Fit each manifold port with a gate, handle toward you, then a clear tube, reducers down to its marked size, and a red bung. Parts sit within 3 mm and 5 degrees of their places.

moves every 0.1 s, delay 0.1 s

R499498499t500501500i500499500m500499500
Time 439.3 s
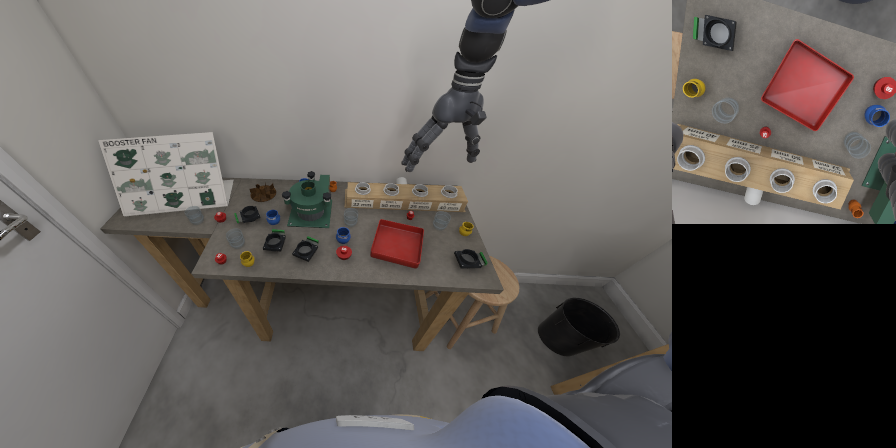C546 R572593396500600499401500484153t500408677i515590678m485590678e637465316

R498498499t500509500i500491500m500491500
R497499498t500512500i500488500m500488500e505509504
R497499498t500511499i500489499m500489499e506510505
Rt500508499i500490499m500490499e504507503
Rt500507500i500489500m500489500
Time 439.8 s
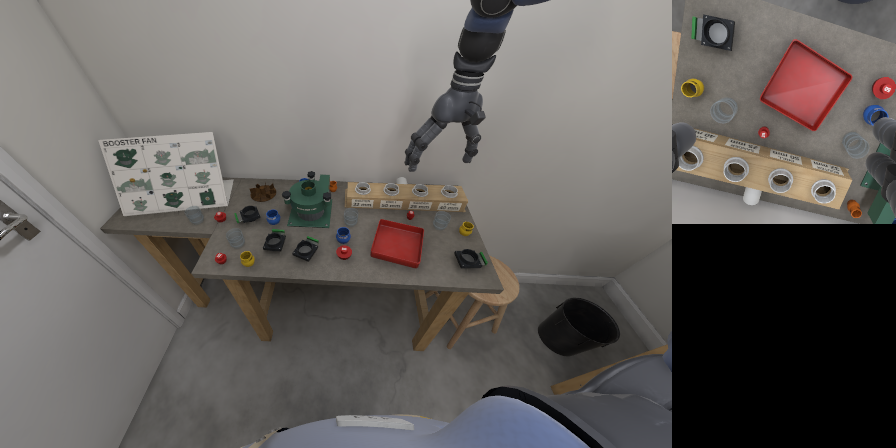C546 R571593395500600499401500484136t500420677i515578678m485578678e638467317

Rt500506500i500488500m500488500
Rt500506500i500488500m500488500
R499498499t500507500i500488500m500488500
R499498499t500508500i500488500m500488500
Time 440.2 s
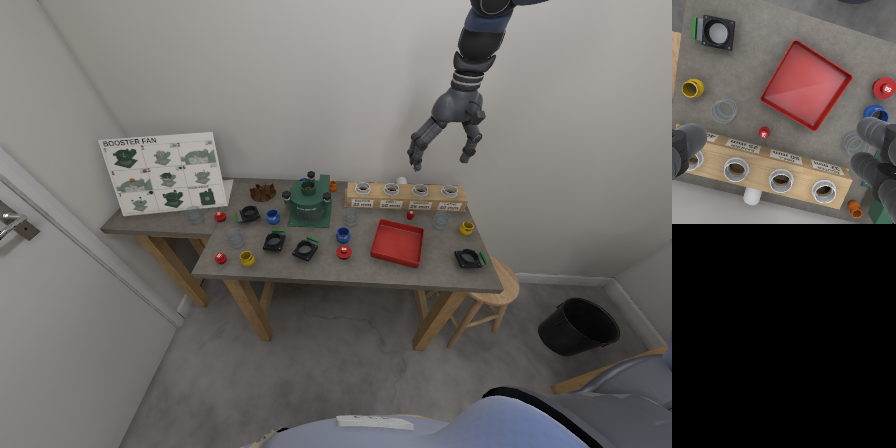C546 R571592396500600499401500484114t500428677i515565678m485565678e638467317

R499497498t500508500i500488500m500488500
R498497498t500509500i500495500m500495500
Rt500509500i500495500m500495500
Rt500510500i500496500m500496500
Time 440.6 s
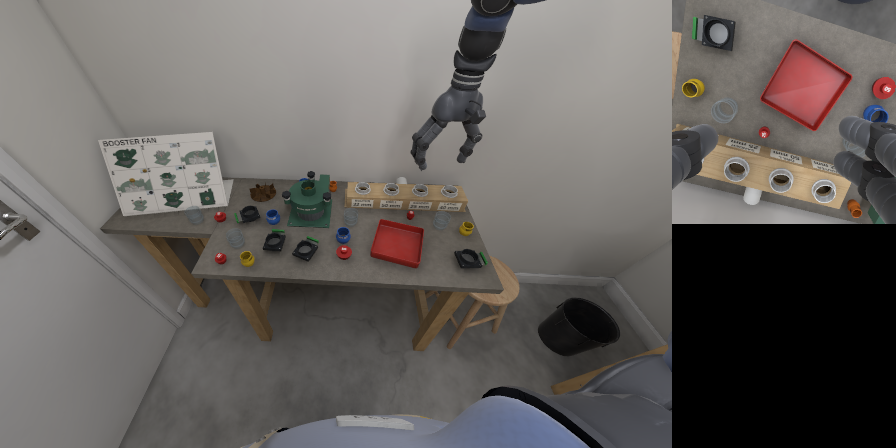C546 R571592395500600499401500484092t500437677i515552678m485552678e638467317

Rt500510500
Rt500501500
Rt500501500 B500501499
R499498498t500504500i500497500m500497500 B502505497
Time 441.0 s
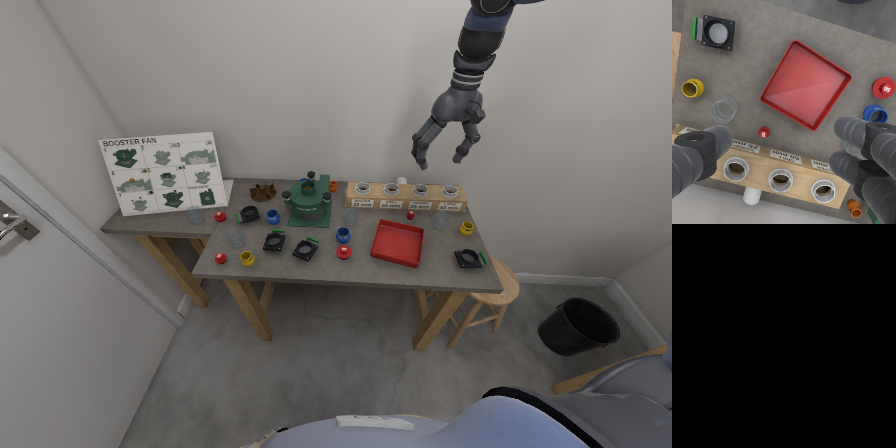C546 R571592395500600499401500484078t500448677i515548678m485548678e638467317

Rt500514499i500491499m500491499 B506513493
Rt500503500i500499500m500499500 B510522487
Rt500499500i500502500m500502500 B514530482
B517538478
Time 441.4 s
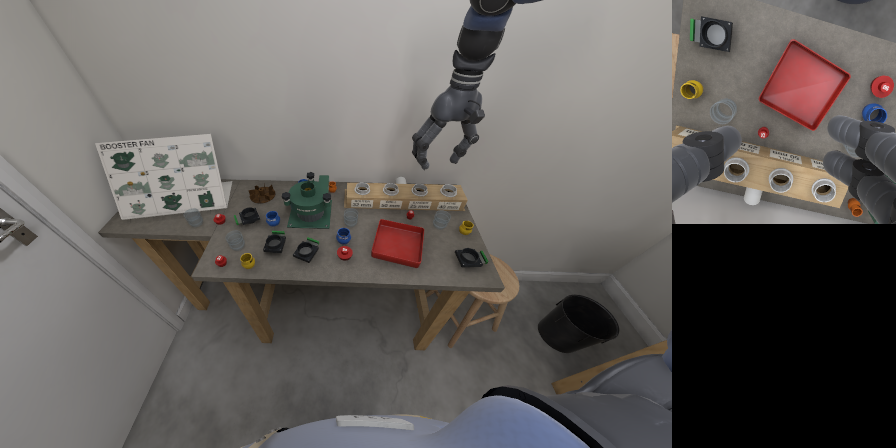C546 R570592396500600499401500484065t500456676i515543678m485543678e636467317

B520545474
B524550471
B526555468
B528560465
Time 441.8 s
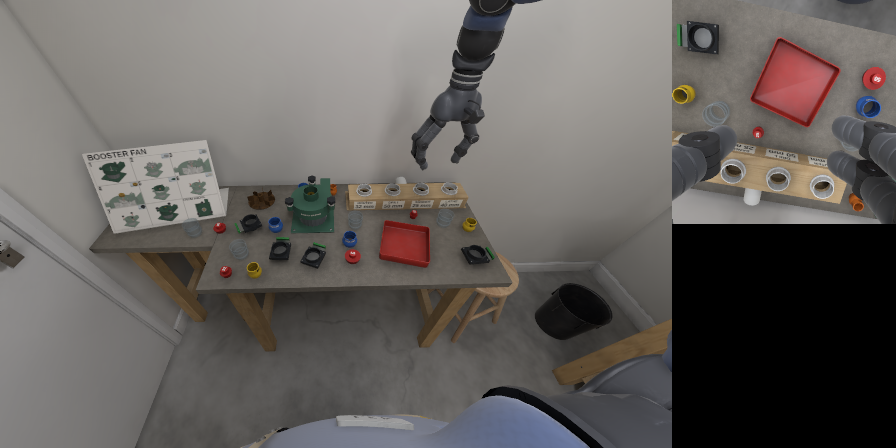C546 R570592396500600499401500484073t500451677i515547678m485547678e637467317

B530563463
B531564462
B531565462
B530565463
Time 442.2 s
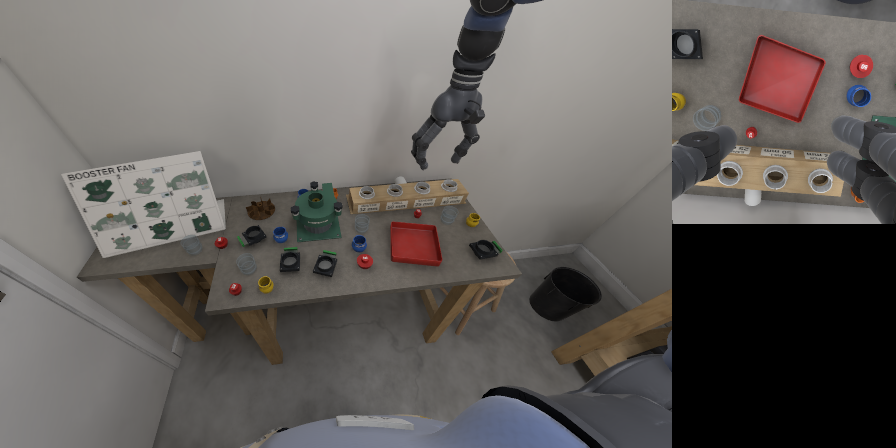C546 R571592396500600499401500484073t500451677i515547678m485547678e638467317

B529563464
B528560465
B526556467
B524551470
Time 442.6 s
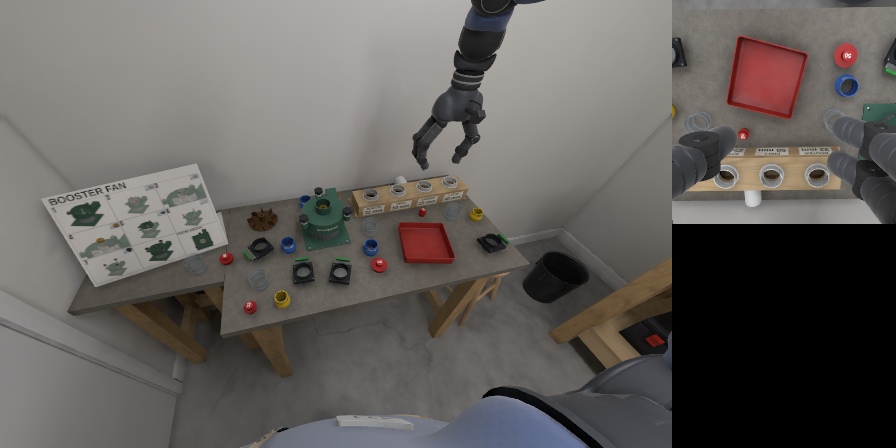C546 R571592395500600499401500484074t500451677i515547678m485547678e639467317

B521545474
B518538478
B514530483
B510522487
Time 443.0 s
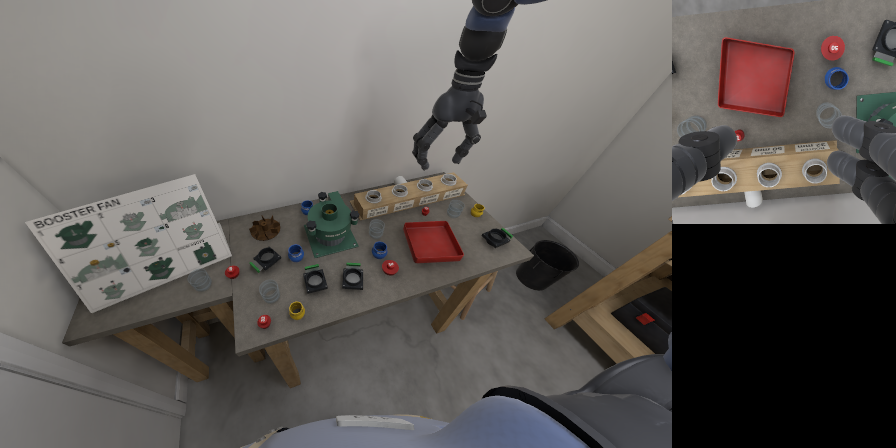C546 R572592395500600499401500484074t500451677i515547678m485547678e639467316

B506514492
hold
hold
hold
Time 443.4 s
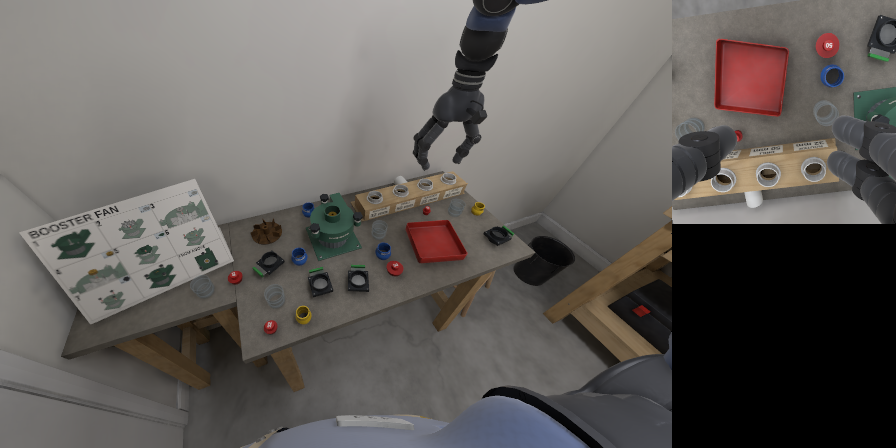C546 R572592395500600499401500484074t500451677i515547678m485547678e640467316

hold
hold
hold
R499498498
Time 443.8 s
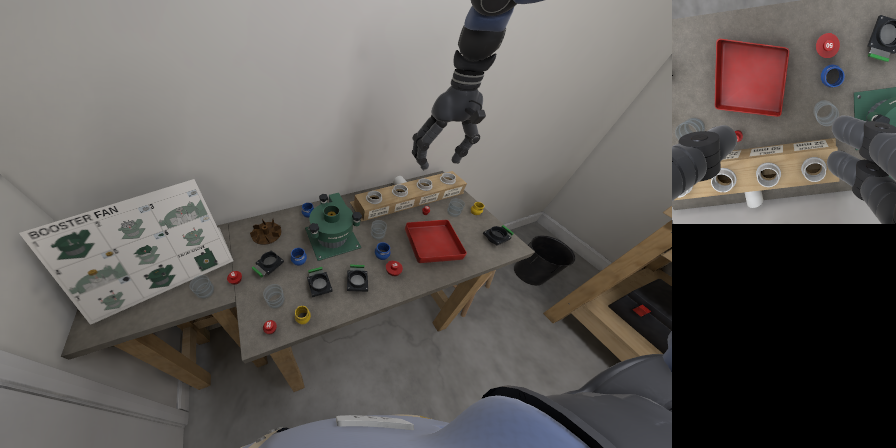C546 R571592395500600499401500484074t500451677i515547678m485547678e638467317

R501498498
R502498498
R503498499
R504498499
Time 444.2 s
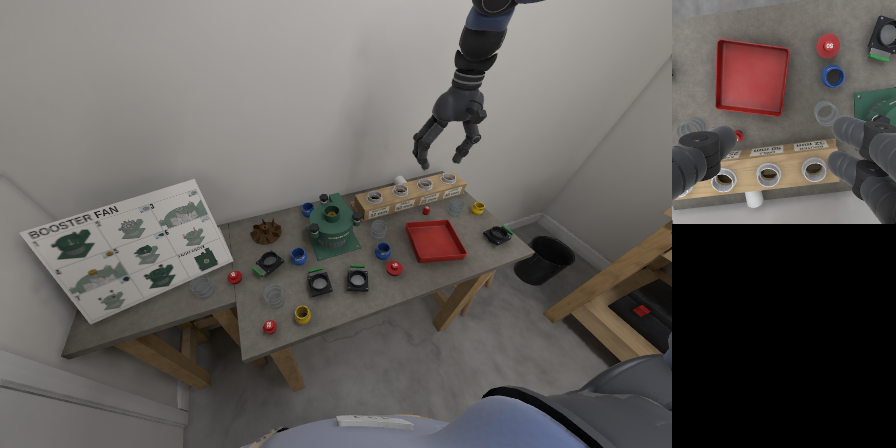C546 R571592395500600499401500484074t500451677i515547678m485547678e638467316

R505497498
R506497497501501501500
R507497497
R508497497e506501494
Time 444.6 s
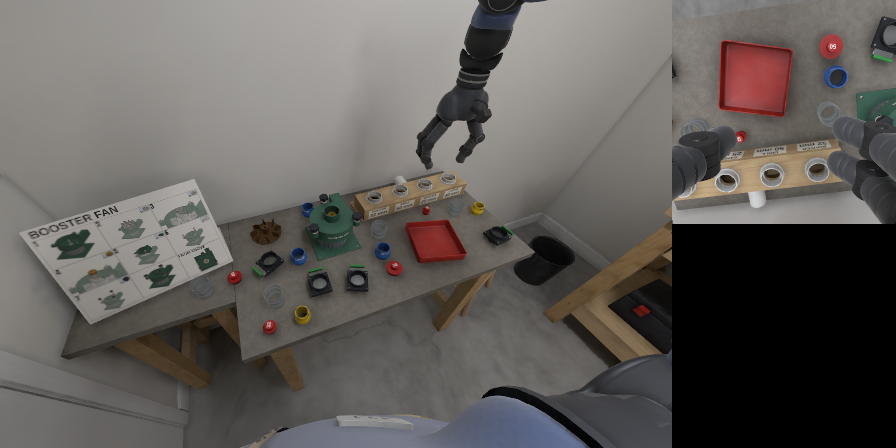C546 R574591395500600500401500485074t500451677i515547678m485547678e641467314

R509497498501500500500e505500494
R509496498501500501500e508502493
R511496497e510503492
R512497496501501501500e510504491
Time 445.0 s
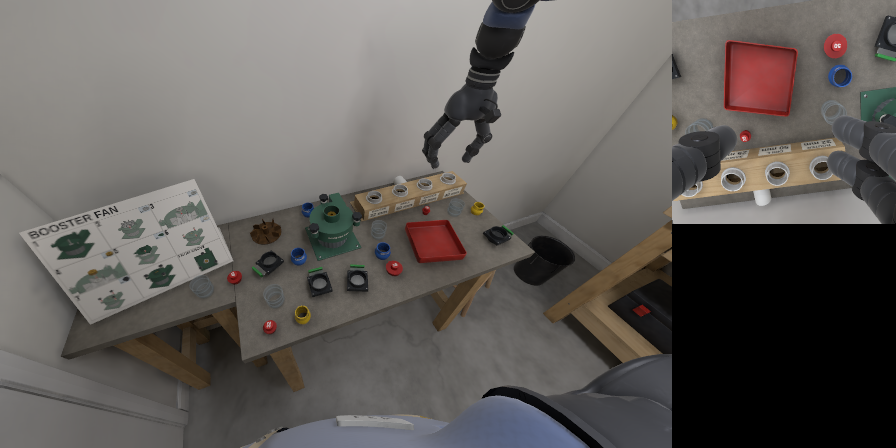C546 R579591395498600501401498485074t500451677i515547678m485547678e645467310

R513497496e511504490
R514497496501500501500e511504490
R514497496501500501500e512505490
R515497495501501501500e513505488
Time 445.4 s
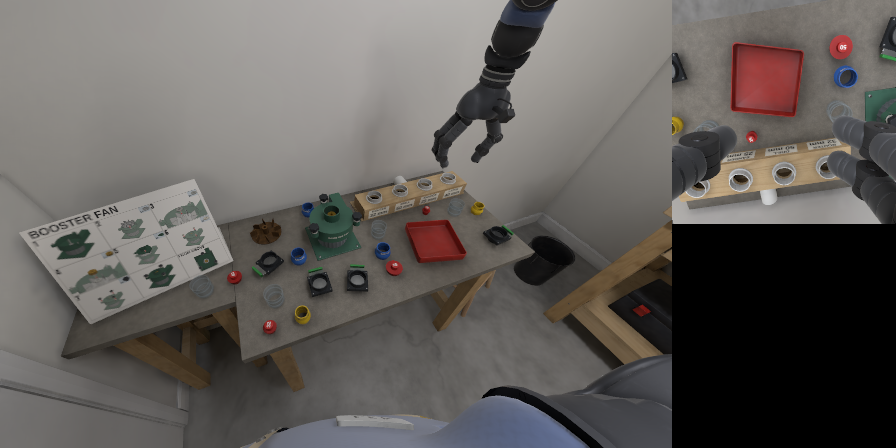C546 R584590394497600502401497486074t500451677i515547678m485547678e648468306

R515497494501501501500e513506488
R516498494501500502500e514506487
R516499494501500502500
R516499494501500502500
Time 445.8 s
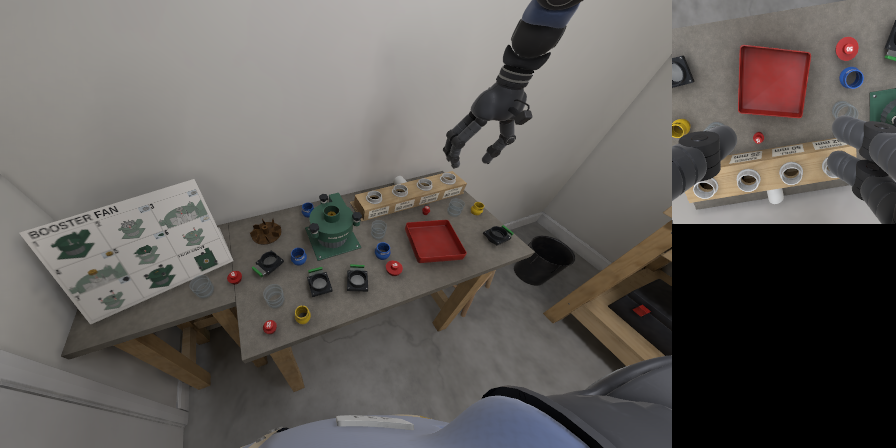C546 R591590392494600503401494486074t500451677i515547678m485547678e655470299

R516499493501500502500e515509485
R517500493501501502500e514508484
R516500492501500502500e515510484
R516501492501500502500e516511485
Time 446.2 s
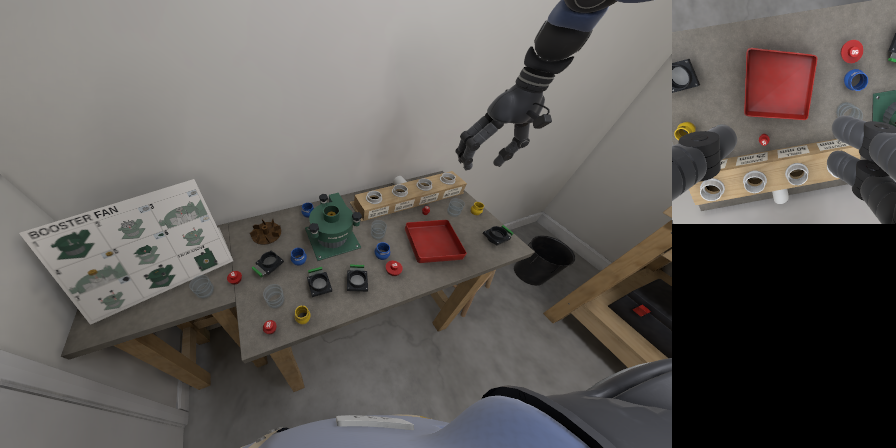C546 R598590390490599505401491487074t500451677i515547678m485547678e659473293

R516502491501500502500e517512484
R515504491501500503500e517514484
R514504491501500503500e517515484
R513505491501499503500e517516484
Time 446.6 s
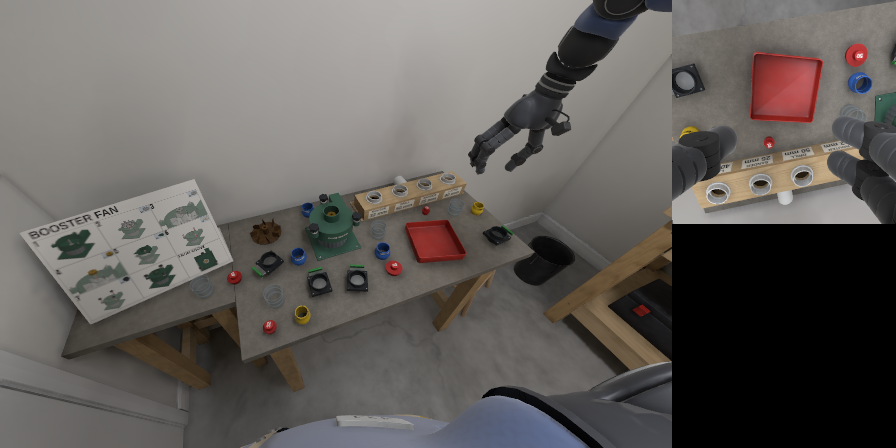C546 R605592387486599506402487486074t500451677i515547678m485547678e666477286

R512506490502499504500e516517484
R511507490502499504500
R510508490501499504500
R509509490501498504500e515521486
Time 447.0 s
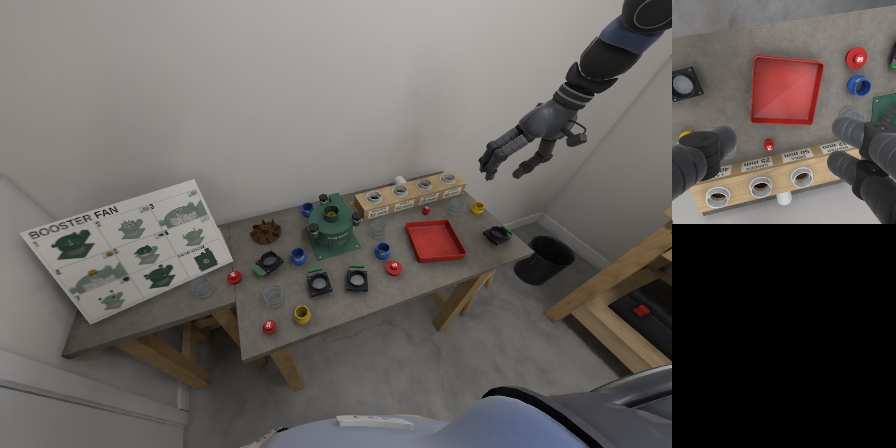C546 R610595383480598509403482485074t500451677i515547678m485547678e673484278

R508510490501498504500e515521486
R506510490502498504500e515523486
R504512491502498505500e515525487
R502513491502497505500e514526488
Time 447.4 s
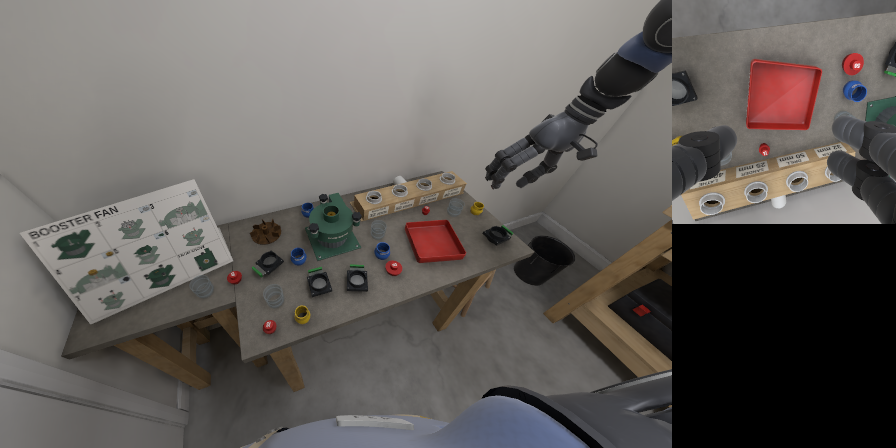C546 R614600379473596510405475481074t500451677i515547678m485547678e681495270

R500513492502497505500e513527490
R498514492502497505500e513529491
R496514492502496505500e513530491
R494515492502496505500e511530494
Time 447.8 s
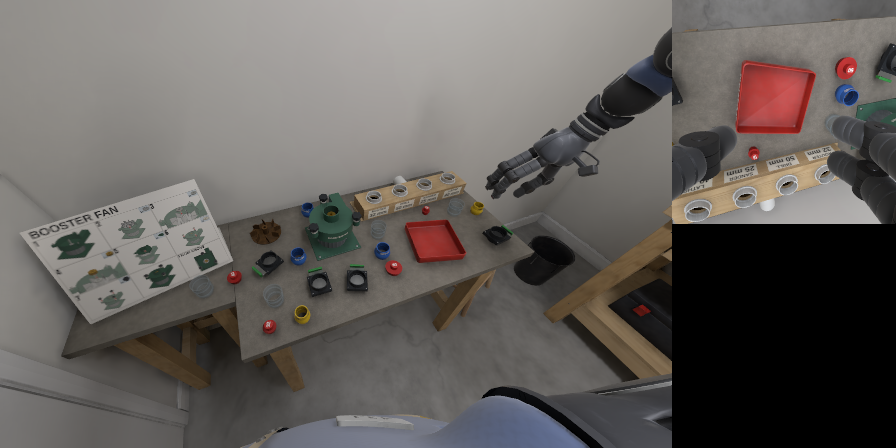C546 R614607376465593511408468476074t500451677i515547678m485547678e686507266

R491515493502495505500e511530494
R490515493502494505500e510531496
R488515493503494504500e509531496
R487514494503493504500e508530498
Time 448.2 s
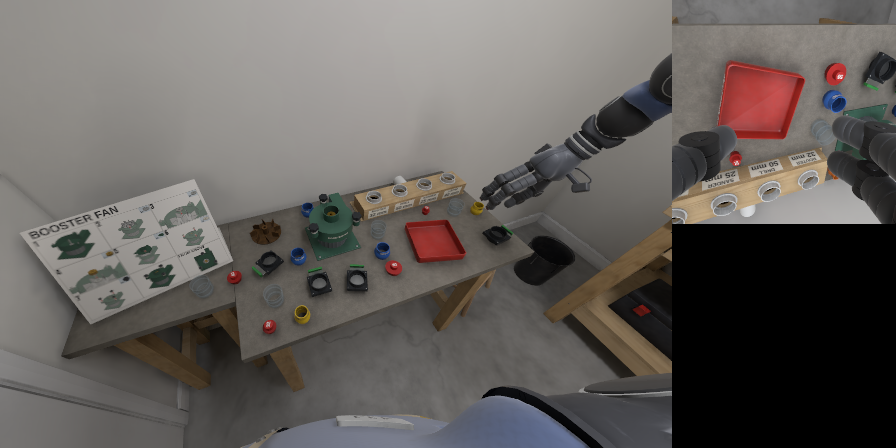C546 R611613374458590511412463469074t500451677i515547678m485547678e690516264

R485514494503493504500e507530499
R484514495503492504500e506529501
R481514495504492504500e504531503
R479513495504491503500e504528504
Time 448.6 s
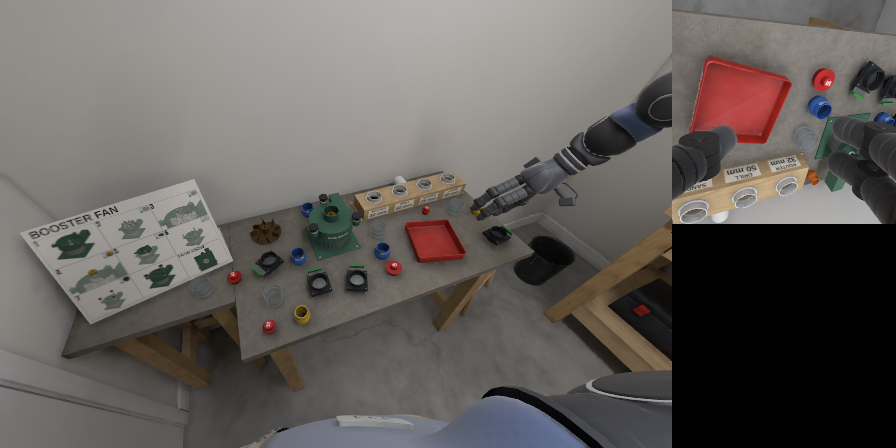C546 R605619372451587510419459458074t500451677i515547678m485547678e692528264

R477512495504491503500e502529507
R476512496504491504500e500527508
R474511497504490504500e500525510
R472511496504490503500e500526512
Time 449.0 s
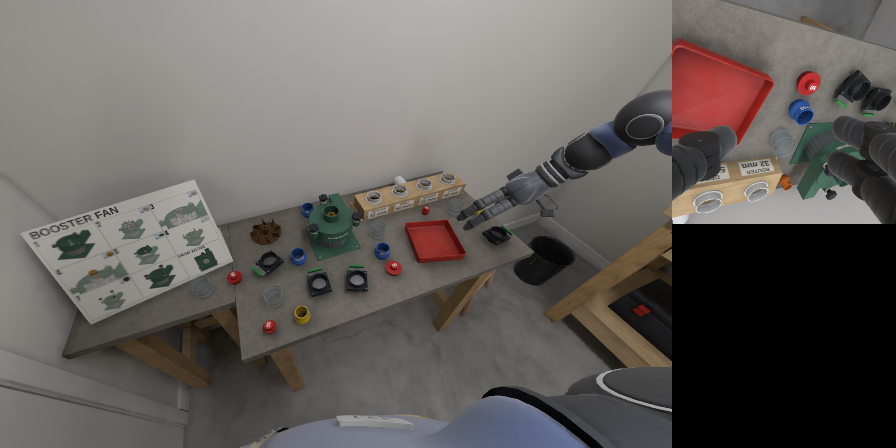C546 R594626370445583508429458444074t500451677i515547678m485547678e694544268

R471510497505490503500e498525513
R470509497505489503500
R468508496505488504500
R467507496505488503500e496521516
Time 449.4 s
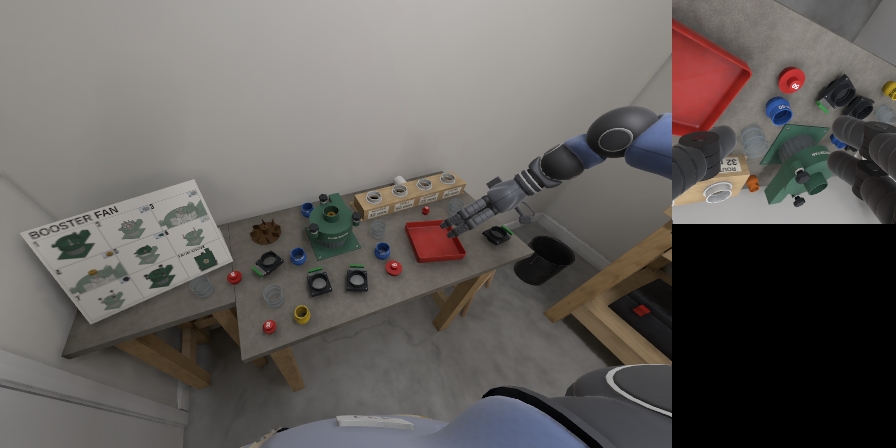C546 R584630369441580505439459432074t500451677i515547678m485547678e693553273

R467505497506489503500
R463504497506487503500
R463505496506487503500e492520523
R466503496506488502500e492513522
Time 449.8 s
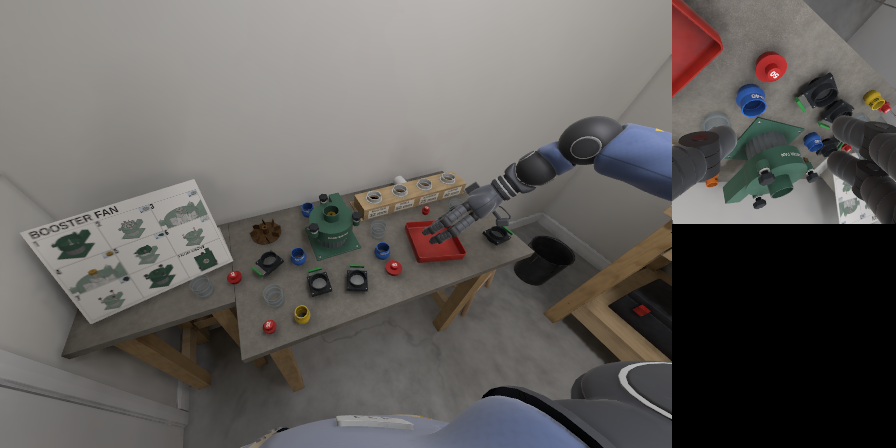C546 R570633368436577500454462420074t500451677i515547678m485547678e690562281

R466501495507488502500e492510521
R465501494506487502500e490512524
R465500494506487502500e489511525
R466499495507487502500e489509524
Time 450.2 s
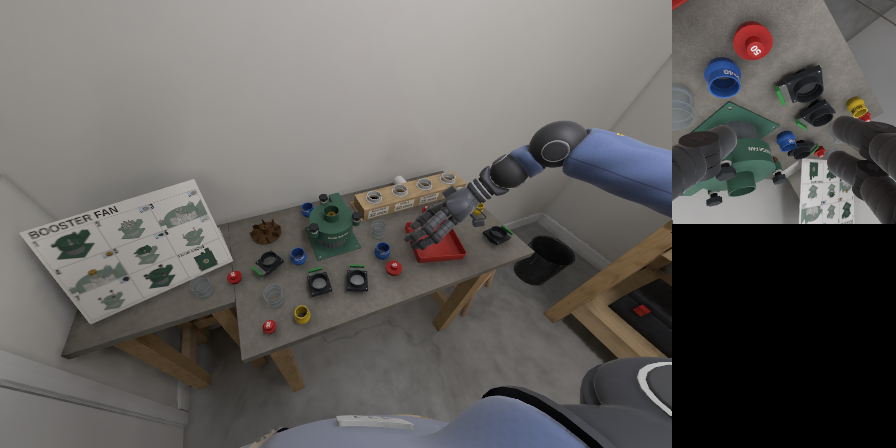C546 R556635366435575495471468410074t500451677i515547678m485547678e686568291

R467499494507487502500e489506523
R468498493507487501500e488505524
R469498492507487500500e487503525
R470498491507486500500e487501525
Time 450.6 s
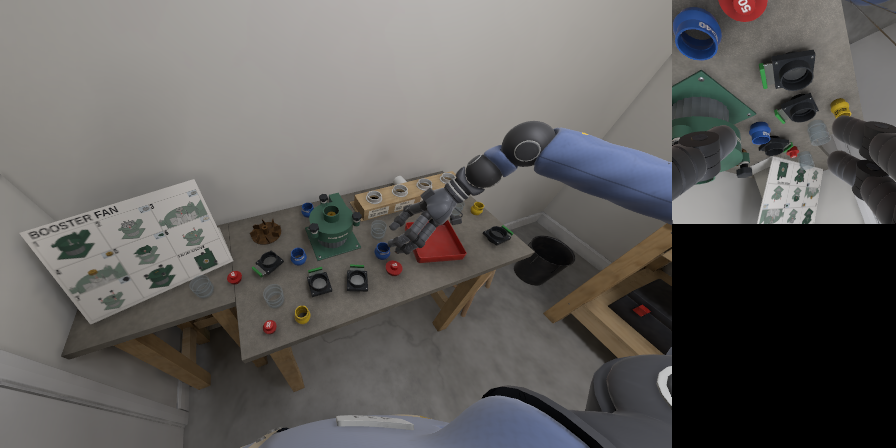C546 R542635364434575489490477403074t500451677i515547678m485547678e681572302

R471497492508486500500e486501525
R473497492508486500500e487498523
R475497492507487499500e486495524
R477497491507487499500e486494523
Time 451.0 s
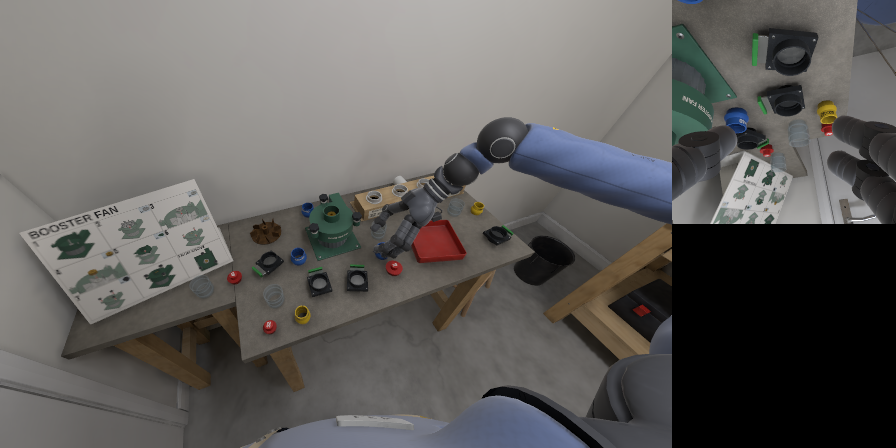C546 R530635361437576485510488401074t500451677i515547678m485547678e675572314

R478497491508486499500e485494523
R479497491508486498500e485491523
R480497491508487498500e484490523
R482497492507487498500e485488521
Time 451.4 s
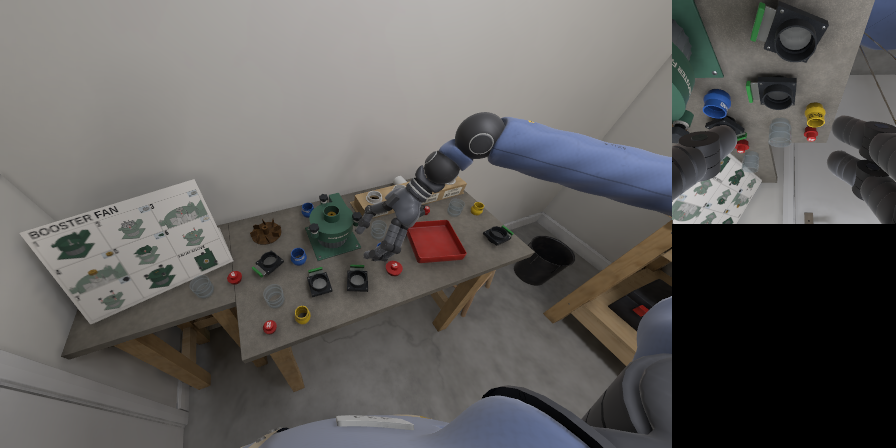C546 R521634358442579481530499404074t500451677i515547678m485547678e668569325

R484497492507487498500e486486519
R485497492507487497500e485487519
R486497492508487497500e485486518
R487497492507487497500e484483519
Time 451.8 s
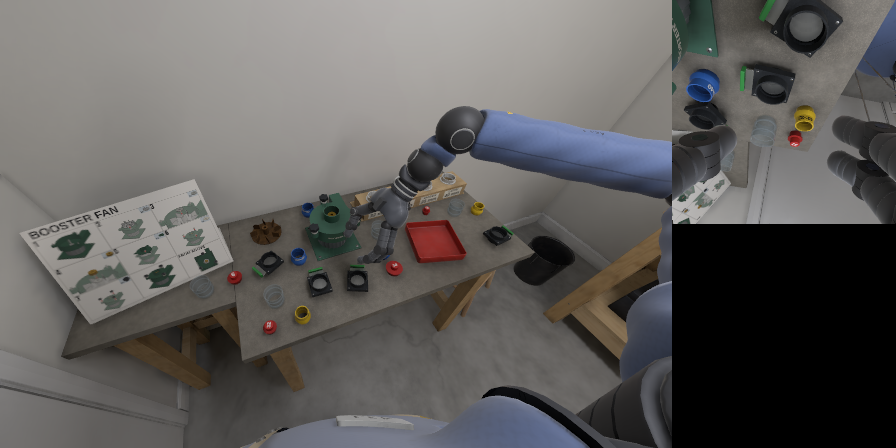C546 R515634355448583479547507412074t500451677i515547678m485547678e661564334

R489498493507488497500e485481518
R491498493507488497500e486483516
R492497494507488497500e487482515
R494498494506488496500e486481515
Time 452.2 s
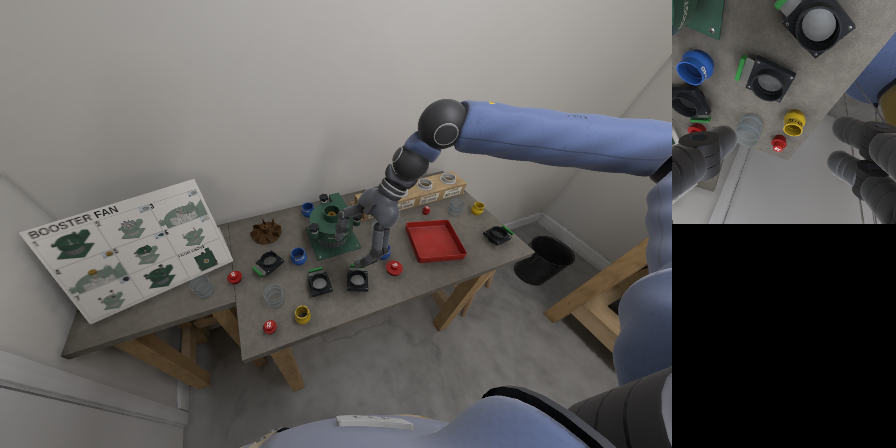C546 R511633352456587479565515425074t500451677i515547678m485547678e652554344

R495498495506489496500e486482513
R495497495506489496500e485480512
R496498495507489496500e487481511
R498498496506489496500e487480509
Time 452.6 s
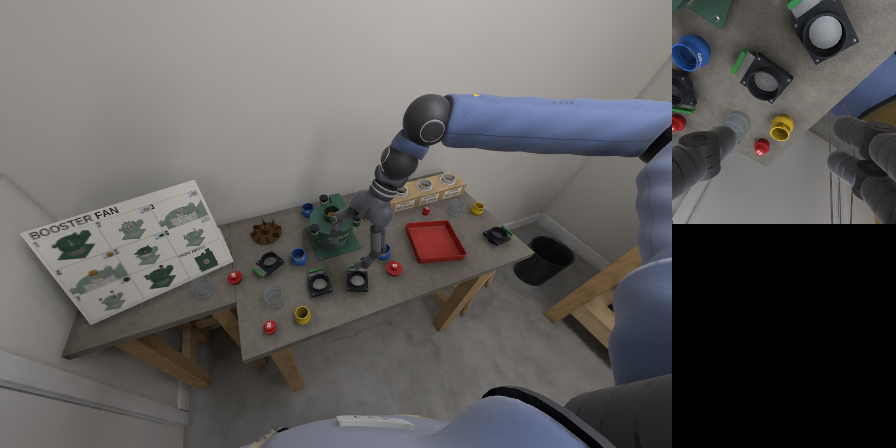C546 R509633350463591480576517437074t500451677i515547678m485547678e647548348

R499497497506490496500e487479508
R499498498505490496500e486481508
R500497498505491496500e488480506
R501498499505491496500e488480505
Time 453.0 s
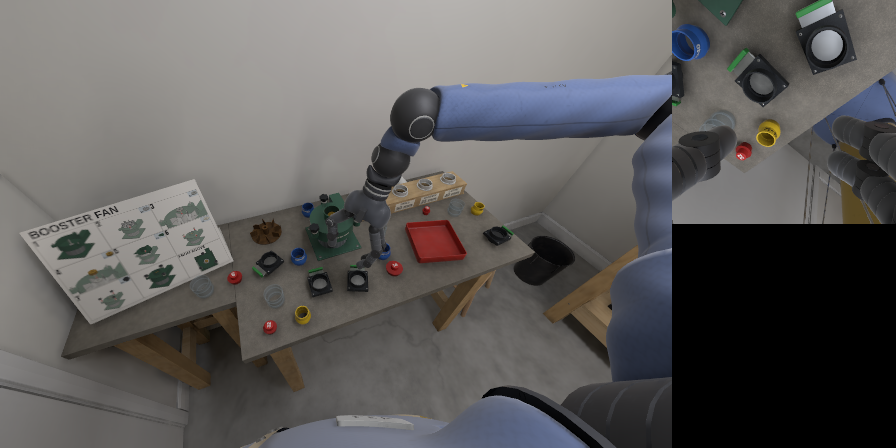C546 R509633349471594483585517451074t500451677i515547678m485547678e640539353

R501497499505491496500
R502497499505491495500e488483506
R503498499505492495500e490479504
R502497499505493496500
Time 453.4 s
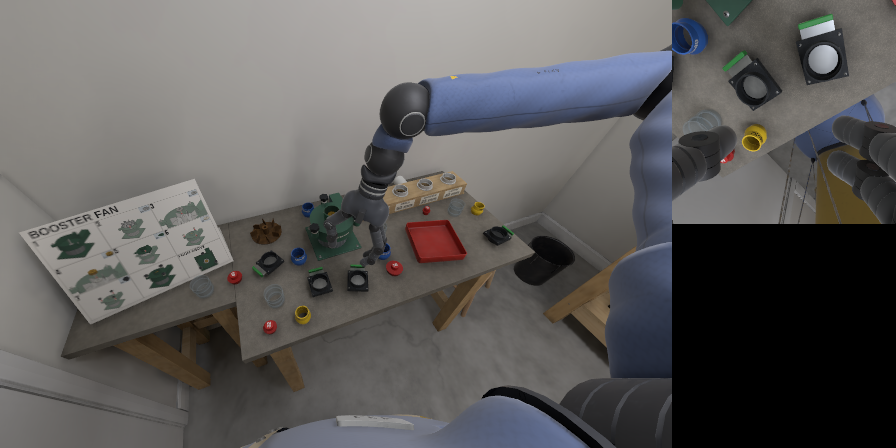C546 R511632350478597486592515463074t500451677i515547678m485547678e635531355

R503497499504493496500e491483502
R503497500504493496500e491483502
R504497501504493496500e491483501
R504497501503494496500e493485500
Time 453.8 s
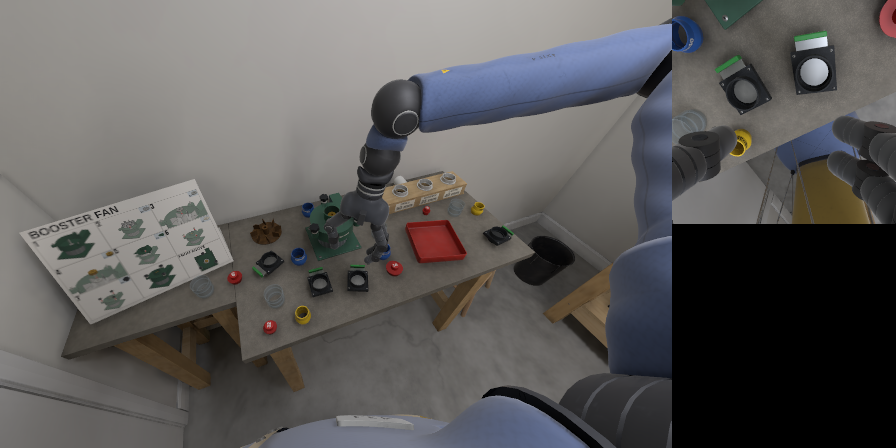C546 R513632350486599491596512476074t500451677i515547678m485547678e629521357

R504496501503495496500e493486500
R503496501503495496500e493487501
R504497500503495497500e494487499
R503497501503495497500e495488499
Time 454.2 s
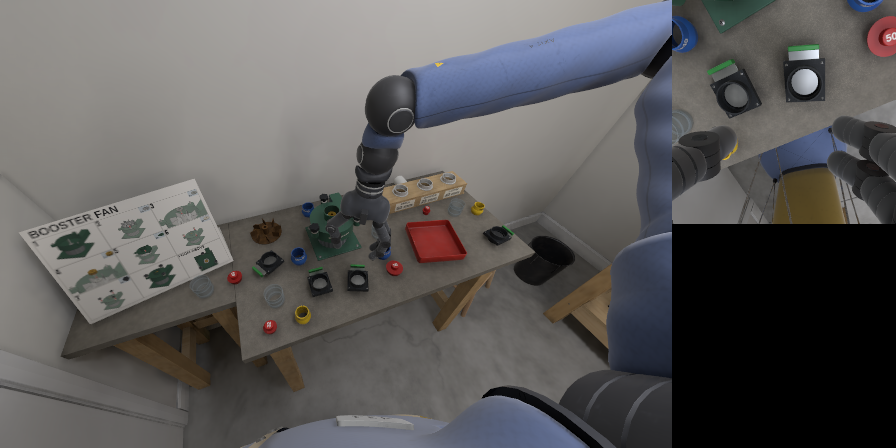C546 R515630351491599493598508483074t500451677i515547678m485547678e626516357

R503497501502496497500
R503497501502496497500e496490499
R503497500502496497500
R503496500502497497500
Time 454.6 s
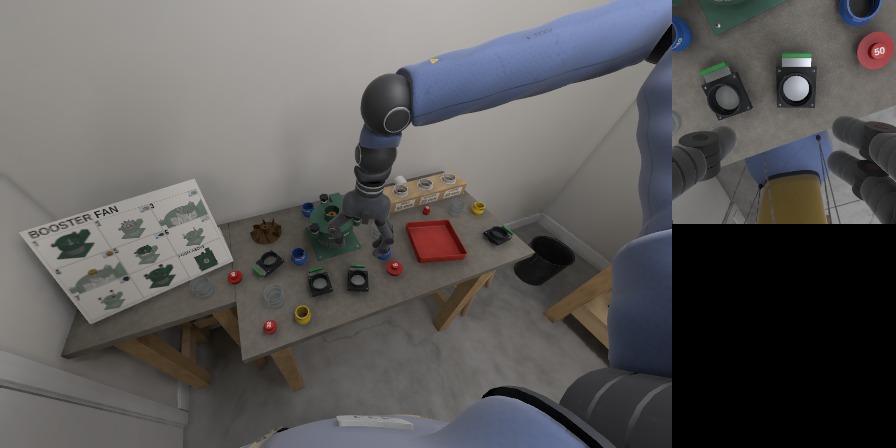C546 R517630352495600496599505490074t500451677i515547678m485547678e623510357

R502497500502498498500e498494499
R502497500502498498500
R501498500501498498500
R501498499501498499500
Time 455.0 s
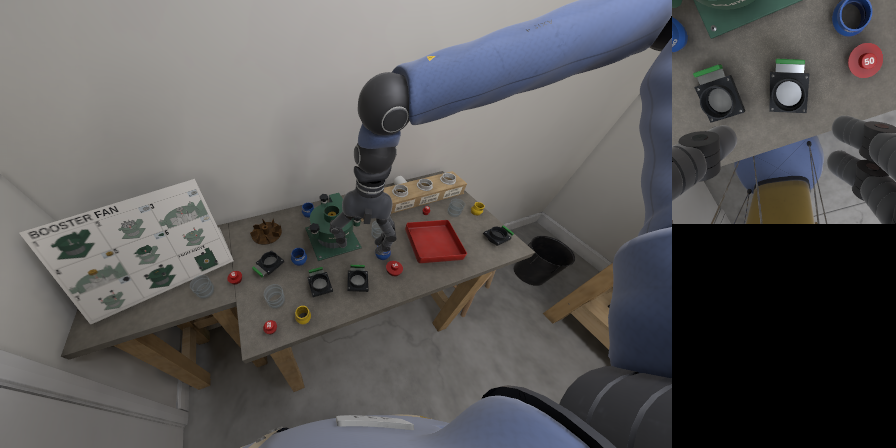C546 R518629353498600499600502494074t500451677i515547678m485547678e621507357

R501498499501498499500e502497498
R501498499e501496498
hold
hold
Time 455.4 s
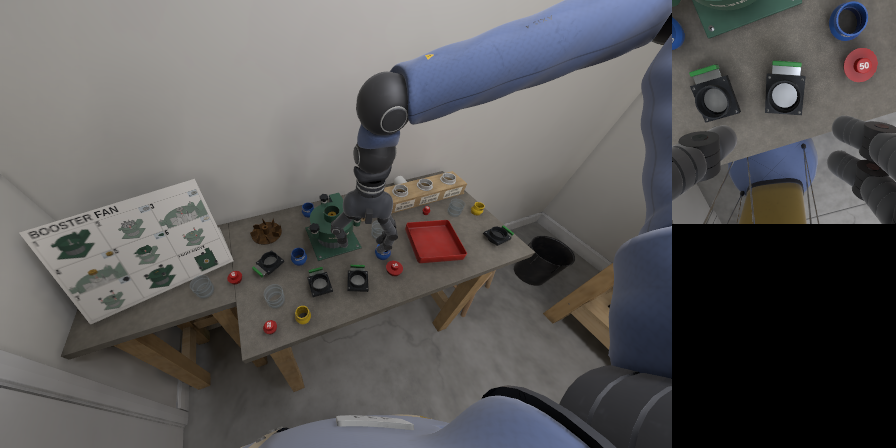C546 R519629353500600500600500496074t500451677i515547678m485547678e620505357

hold
hold
R499501499
R499505499
R498512499
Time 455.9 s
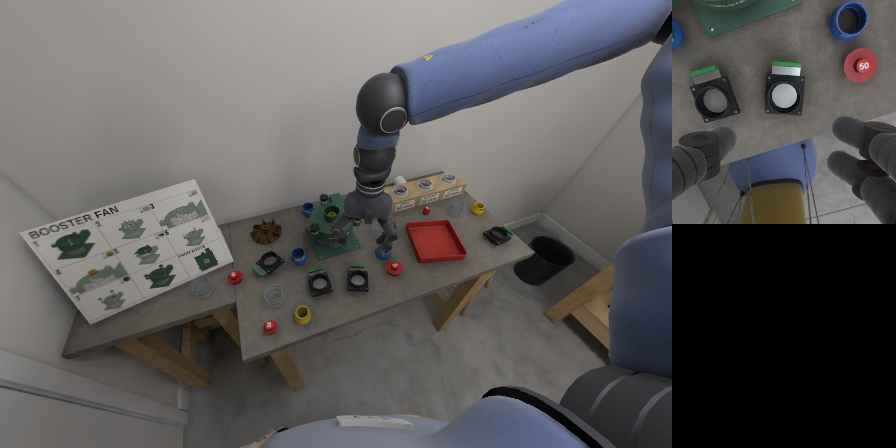C546 R519630353500600500600500496074t500451677i515547678m485547678e619505357

R498517499
R498522499
R498525499
R498529499e496519508
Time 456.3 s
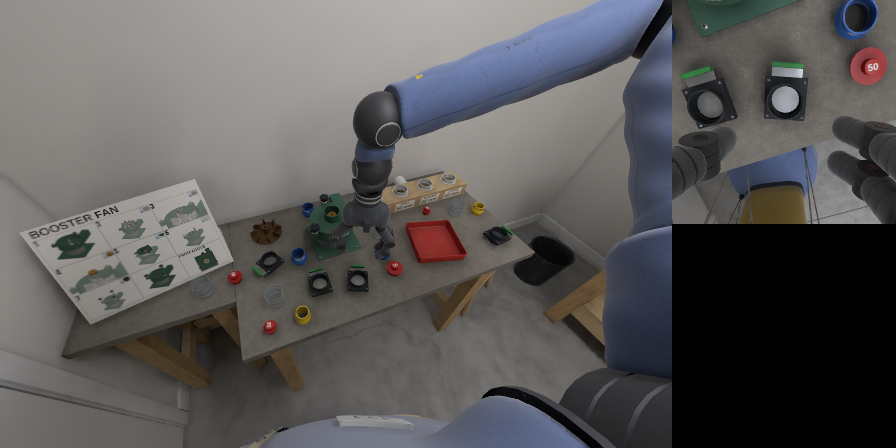C546 R519638353500600500600500496074t500451677i515547678m485547678e618510360

R498531499
R498531499
R500530499
R500529499
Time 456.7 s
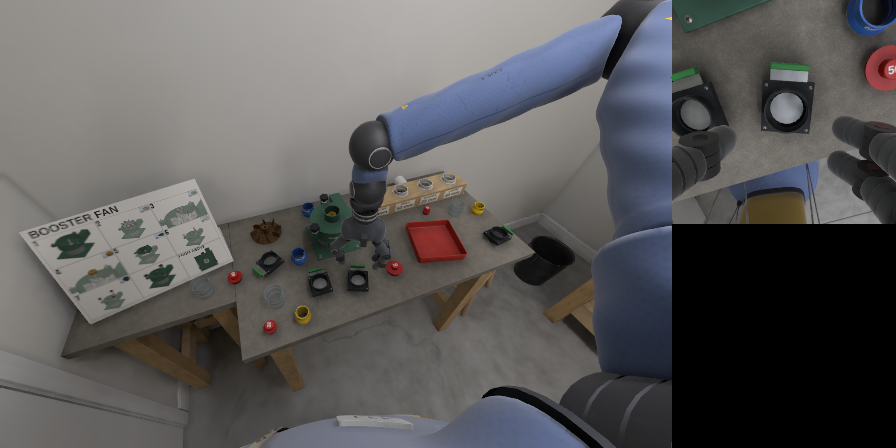C546 R518651353500600499600500496074t500451677i515547678m485547678e615519364

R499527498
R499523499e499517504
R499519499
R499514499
